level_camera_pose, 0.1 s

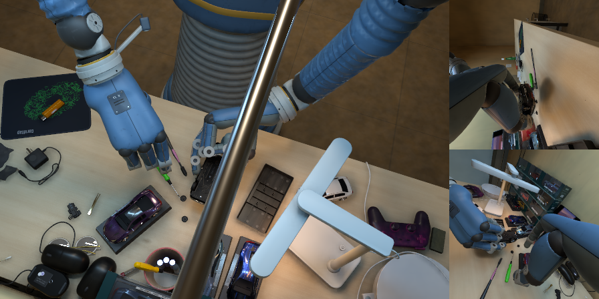R -108 842 411, 12 99 -1, 45 -6 -89, 50, tips 27 22 198, 26 127 200, 11 70 120, -18 65 107. L 32 922 390, -31 53 -79, 94 8 -32, 32, tips 27 -36 198, 27 -117 199, 11 -72 101, -19 -69 90. Camera 993, 6 90 44, 100 -6 0
R473711353512599499545494411050t500500500i500500500m500500500r500500500 L508730347469553421594508468032t500500500i500500500m500500500r500500500

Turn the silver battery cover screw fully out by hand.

R476710351511599500554494416037t502509490i503488484m500500499 L508730347469553421594508468017t502473494i504528494
